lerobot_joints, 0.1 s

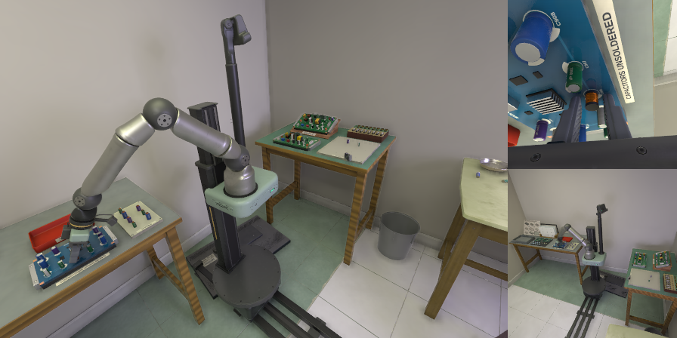R joints 95 42 -21 96 42 18 -34, -182 -624 27, -17 -47 -87, 94 -34 0, 25. Torso joints 466. Base. Camera 676 -655 607, -56 68 -47, 79 60 -8
{"j1.pos": 94.9, "j2.pos": 41.6, "j3.pos": -20.5, "j4.pos": 95.7, "j5.pos": 41.8, "j6.pos": 18.2, "j7.pos": -34.3, "grip.pos": 23, "t1.pos": 465.9, "forward.pos": 0.0, "left.pos": 0.0, "turn_left.pos": 0.0}

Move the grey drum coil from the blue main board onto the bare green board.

{"j1.pos": 94.9, "j2.pos": 41.6, "j3.pos": -20.5, "j4.pos": 95.7, "j5.pos": 41.8, "j6.pos": 18.2, "j7.pos": -34.3, "grip.pos": 0, "t1.pos": 465.8, "forward.pos": 0.0, "left.pos": 0.0, "turn_left.pos": 0.0}
